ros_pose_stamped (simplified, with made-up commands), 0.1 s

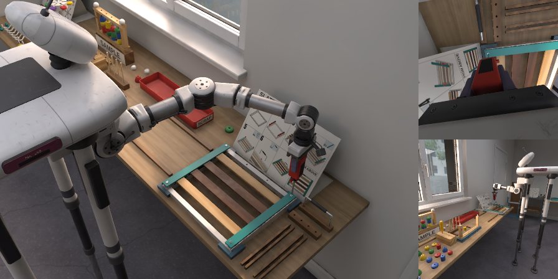R 776 -386 220, 1 -1 -100, -100 -10 0, 42. Base. Camera -158 -944 1310, 49 55 -68, 75 -66 0
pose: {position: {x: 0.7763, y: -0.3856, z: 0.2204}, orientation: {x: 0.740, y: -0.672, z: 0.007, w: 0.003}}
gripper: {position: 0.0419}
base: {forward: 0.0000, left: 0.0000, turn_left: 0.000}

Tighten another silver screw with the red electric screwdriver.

pose: {position: {x: 0.7758, y: -0.3855, z: 0.2213}, orientation: {x: 0.740, y: -0.673, z: 0.007, w: 0.003}}
gripper: {position: 0.0321}
base: {forward: 0.0000, left: 0.0002, turn_left: 0.000}
